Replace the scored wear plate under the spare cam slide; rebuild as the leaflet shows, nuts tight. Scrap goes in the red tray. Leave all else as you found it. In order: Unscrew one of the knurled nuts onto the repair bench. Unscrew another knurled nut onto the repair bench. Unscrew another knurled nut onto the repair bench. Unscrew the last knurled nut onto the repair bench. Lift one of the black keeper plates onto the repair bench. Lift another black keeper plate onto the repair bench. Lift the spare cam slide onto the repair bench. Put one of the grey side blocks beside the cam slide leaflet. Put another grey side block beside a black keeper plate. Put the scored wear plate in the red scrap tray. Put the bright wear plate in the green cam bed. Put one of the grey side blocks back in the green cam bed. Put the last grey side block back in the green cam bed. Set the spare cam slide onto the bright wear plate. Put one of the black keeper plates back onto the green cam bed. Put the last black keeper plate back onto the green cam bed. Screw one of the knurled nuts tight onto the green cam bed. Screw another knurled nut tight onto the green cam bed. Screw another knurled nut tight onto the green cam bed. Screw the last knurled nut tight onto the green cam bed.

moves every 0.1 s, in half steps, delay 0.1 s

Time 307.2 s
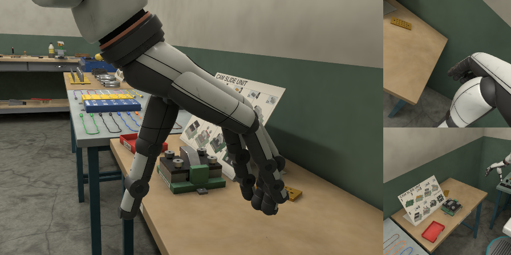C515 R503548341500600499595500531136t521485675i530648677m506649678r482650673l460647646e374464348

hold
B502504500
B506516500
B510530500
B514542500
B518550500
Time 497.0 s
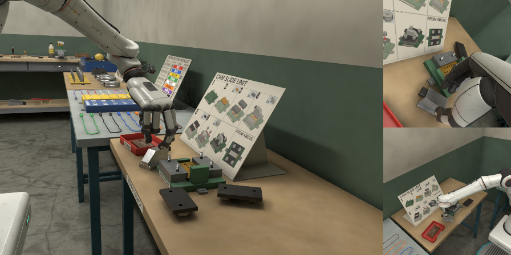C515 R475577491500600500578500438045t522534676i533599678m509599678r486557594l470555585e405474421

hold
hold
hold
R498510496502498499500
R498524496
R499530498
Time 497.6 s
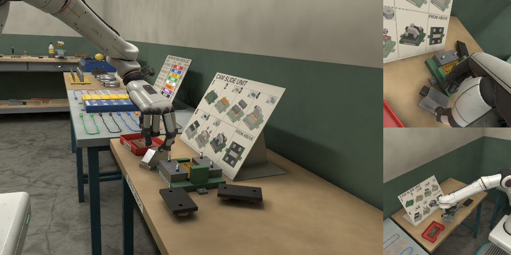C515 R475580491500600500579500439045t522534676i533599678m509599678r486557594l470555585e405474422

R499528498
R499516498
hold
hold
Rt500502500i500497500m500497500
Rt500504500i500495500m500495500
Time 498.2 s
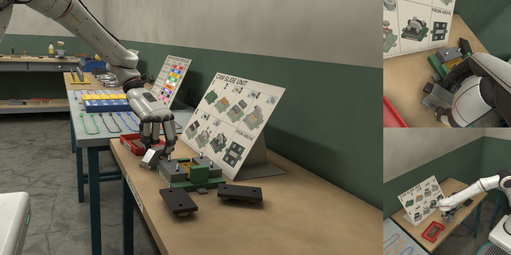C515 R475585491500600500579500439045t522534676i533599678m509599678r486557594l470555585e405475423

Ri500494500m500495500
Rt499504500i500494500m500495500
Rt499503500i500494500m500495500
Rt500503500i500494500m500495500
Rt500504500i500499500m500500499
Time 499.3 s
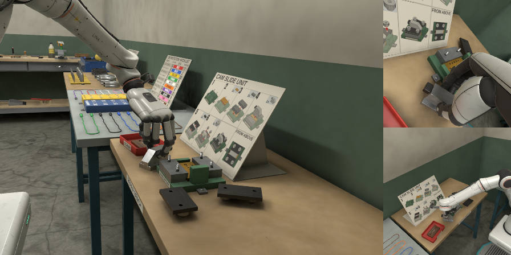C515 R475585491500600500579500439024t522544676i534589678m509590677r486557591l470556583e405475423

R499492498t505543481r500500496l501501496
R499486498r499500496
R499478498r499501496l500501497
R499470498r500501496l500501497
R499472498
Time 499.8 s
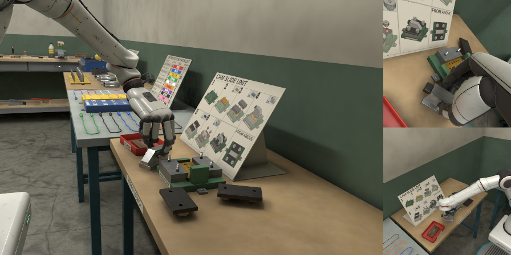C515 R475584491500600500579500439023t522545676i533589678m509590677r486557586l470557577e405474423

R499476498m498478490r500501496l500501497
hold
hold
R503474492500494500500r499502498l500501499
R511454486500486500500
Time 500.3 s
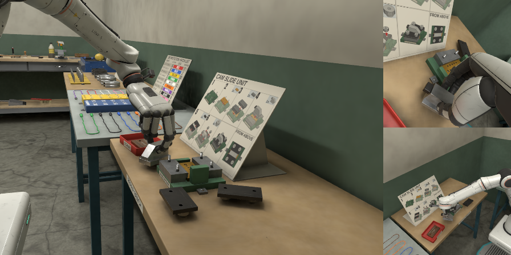C515 R475581491500600500579500439023t522545676i533589678m508589677r486558581l469558573e405474422

R519436479501476497500
R525434473501470497500
R526440471502466499500
R528452470500466500500
R528466470499466498500
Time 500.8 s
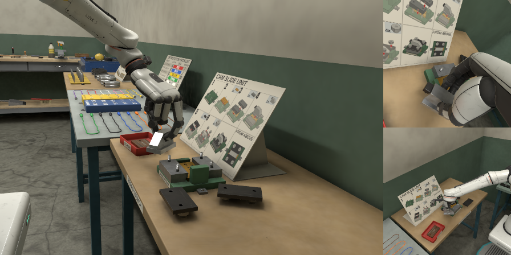C515 R482567485500600501592500461023t522545676i533589678m508589677r486560580l469560573e400467407

R528476470501466497500
R526486471501468497500
R528488470501466497500
R528490470501466497500
R528490470502468499500
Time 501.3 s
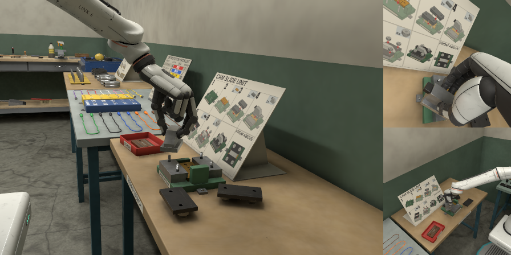C515 R490565477500600500600500493023t522545676i533589678m508589677r486560580l469560573e397464396

R527492473502468499500
R529492472502466499500
R526492471501466497500t504543482r500502499
R526494471501468497500
R524498474504472498500
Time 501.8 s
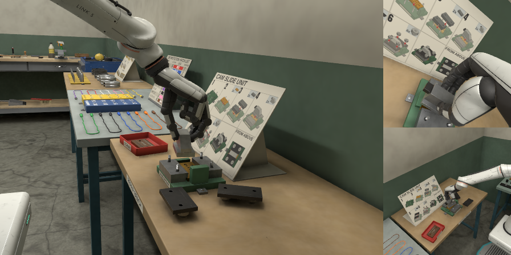C515 R497565471500600500597500522023t521545676i533589678m508589677r486560579l469560573e396464392

R518502481504480498500
R508512488501490497500
R502518495
R497510499502500499500
R497498499
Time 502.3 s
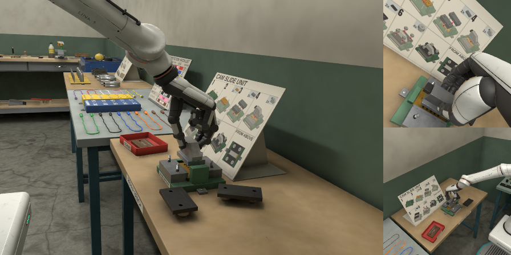C515 R501570467501600500593499538023t521545676i533589678m508589677r486561579l469560573e397464391

hold
hold
R499496498498500501500
R500502500497500503500
R500506500
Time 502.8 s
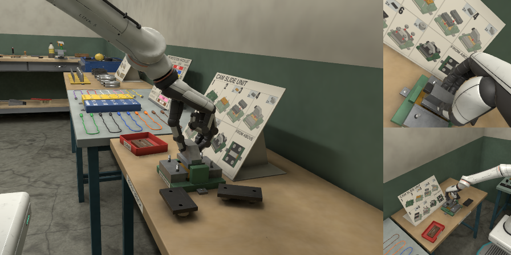C515 R501572467501600500593499538023t521545676i533589678m508589677r486561579l469560573e398464392

R499502498
R498496496
hold
hold
R498498496
R498504496
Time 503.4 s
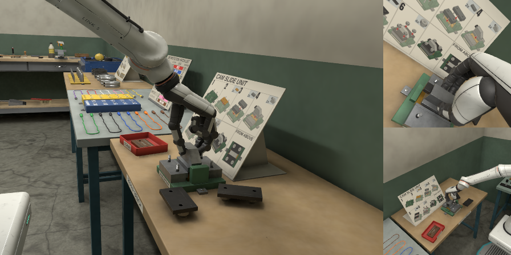C515 R502574467500600500593500538023t521545676i533589678m508589677r486561579l469560573e399464393

R499506498
R499502498
hold
hold
hold
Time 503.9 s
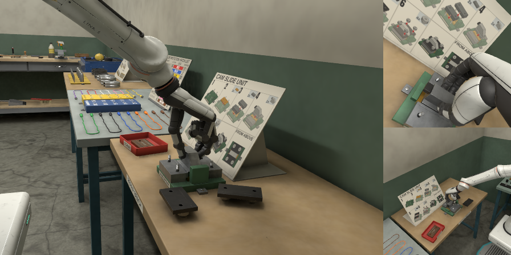C515 R502577467500600500593500538023t521545676i533589678m508589677r486561579l469560573e400465394

R497498499t501523492i499487496m500489495
Rt500501500i500500501m500499500
Rt500499500i500501500m500501500
Rt500499500i500502500m500501500
Rt500499499i500502499m500502499
R498498496t500498500i500502500m500502500
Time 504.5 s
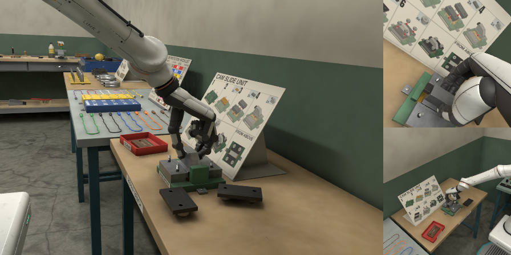C515 R501577467500600500593500538029t521542676i533592678m508592678r486561579l469560573e400465394

R498488496t501491500i500507500m500509500r500498505l501498503
R499476498t501487501i500512500m500513501l500498504
R499470498t500484500i500516499m500516500r500497509l501497508
R499470498t500484500i500517500m500517500r500499506l500499505
R498470496t500483500i500517500m501517500r500500505l500500504
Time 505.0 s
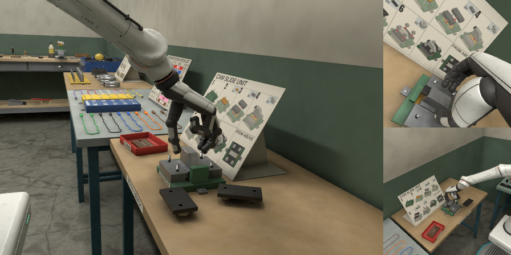C515 R501571467500600500593500538067t521523676i533611678m508611678r486558588l469556580e398464392

R499468498t500483500i500517500m501517500r500500503l501500502
R504478494500502500500t500483500i500516500m500517500r500500503l501500502
R510490489500504500500t500484500i500515500m500516500r500500503l501500502
R516498482500508500500m500508500r500499502l500500502
R520498476500510500500r500499502l500499502
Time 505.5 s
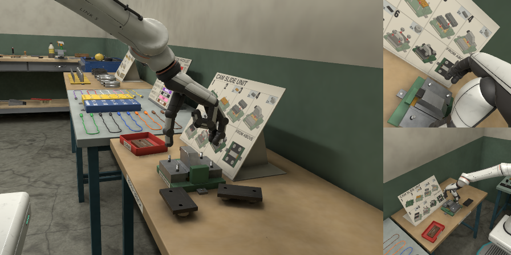C515 R504567465500600500594500534118t521497677i533636678m509637678r486558593l469556584e397464391

R526498471500514500500
R533498466500516500500
R536500462500518500500l501500500
R534500463499516498500
R534500463499516498500
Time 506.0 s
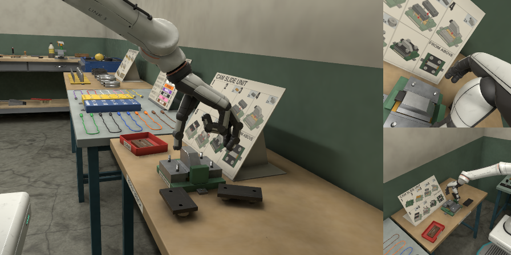C515 R512567456500600500598500521120t521496677i533637678m509637678r486557594l470555585e400464392

R534502463499516498500
R531508467499516498500
R531514467497516499500
R533518466498516501500
R536522462500518500500
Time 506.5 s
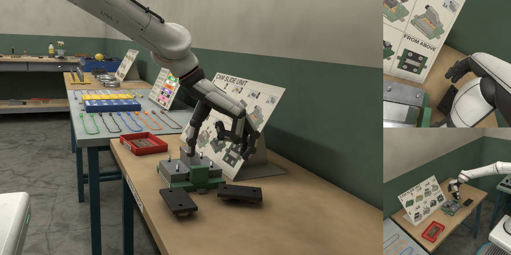C515 R521570448499600500600501507120t521496677i533637678m509637678r486557594l470556585e404465393

R537526460499518498500
R538528462499518498500
R531526467499516498500
R525524472499512498500
R517522479499508498500
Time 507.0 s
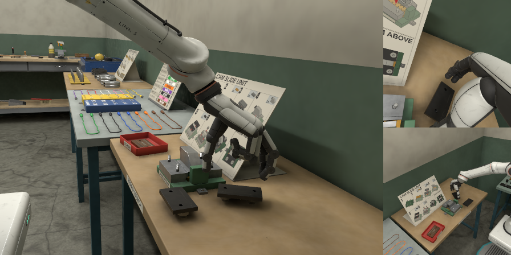C515 R531578438499600500599501490120t521496677i533637678m509637678r486557594l470556585e414468396

R511522486499506498500
R505520491
R502518495499502498500
R501510497
R499502498
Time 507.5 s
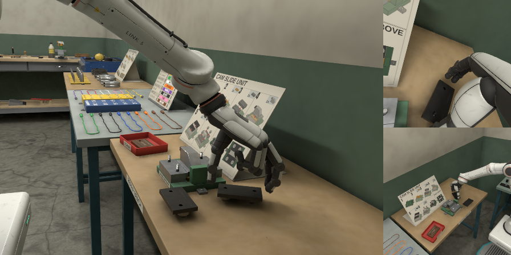C515 R533583436499600500599501487120t521496677i533637678m509637678r486557594l470556585e417470397

hold
hold
R497508499
R497520499
R497526499
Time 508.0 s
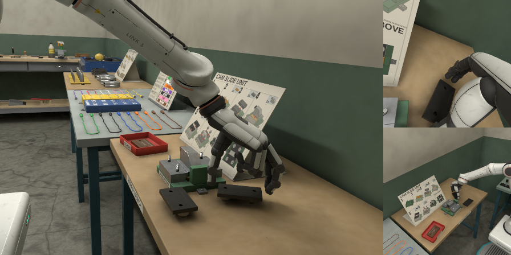C515 R533586436500600500599500487120t521496677i533637678m509637678r486557594l470556585e418470398

R497522499499502498500
R497514499
hold
hold
Rt500503500i500498500m500498500
Rt500505500i500496500m500495500
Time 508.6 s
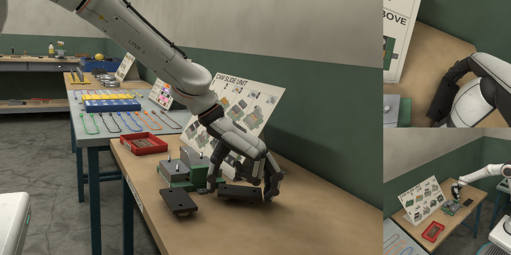C515 R533589436500600499599500486118t521497677i533636678m509636678r486557594l470556585e419471399

Rt500505500i500496500
Rt500505500i500496500m500495500
Rt500505500i500496500m500495500
Rt500505500i500496500m500495500
Rt500501500i501500500m500500499
Rt500512501i500495501m500495500r500500498l500500498
Rt501524500i499489501m500489499r500500496l500500496
Rt501533499i499484501m500484499r500500496l501501496
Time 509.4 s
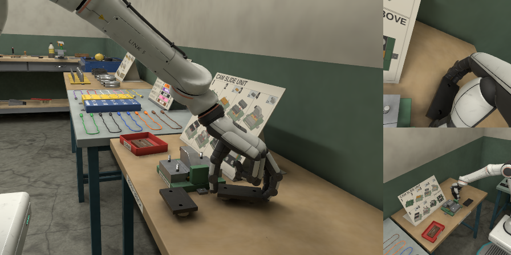C515 R533589436500600499599500486104t521505677i534630678m509630678r486557593l470556583e419471399

Rr500500496l501501496
R499492498t502532498i499484500m499483498r500500496l501501496
R499488498r500500496
R499478498r500501496l500501497
R499472498t501532498r500501496l500501497
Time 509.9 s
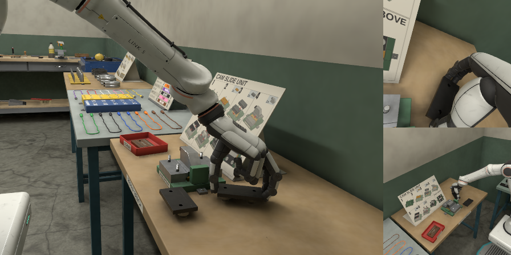C515 R533588436500600499599500486102t522506677i533629678m509629678r486557586l470557577e419470398

R500480500
R497488499r499501497l500501497
R497494499
Rr499502498l500501498
hold
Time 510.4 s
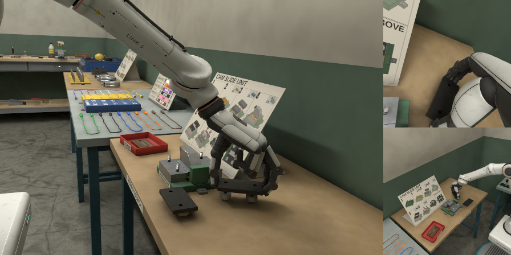C515 R533585436500600499599500486102t522506677i533629678m509629678r486559581l469559573e418470398

hold
R496476502500502500500r500502499
R492456506500508500500
R484440518500518500500
R475440528500526500500
